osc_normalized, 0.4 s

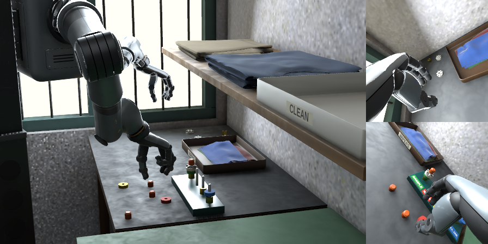R 264 -238 84, 1 -1 -100, 99 11 1, 47, tips 17 15 124, 26 79 125, 6 79 124, -13 40 67. L 532 211 190, 4 -1 -100, -100 8 -4, 35, tips 17 -21 124, 26 -72 125, 6 -73 124, -15 -73 121. Base. Camera -443 -1588 633, 49 83 -26, 86 -51 -1

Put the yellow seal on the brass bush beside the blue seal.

[-0.091, 0.286, -0.061, 0.008, 0.008, 0.055, 0.00, 0.000, 0.000, 0.000, 0.000, 0.000, 0.000, 0.000, 0.000, 0.000, 0.000, 0.000, 0.000, 0.000, 0.000, 0.000, 0.000, 0.000, 0.000, 0.26, 0.000, 0.000, 0.000, 0.000, 0.000, 0.000, 0.000, 0.000, 0.000, 0.000, 0.000, 0.000, 0.000, 0.000, 0.000]
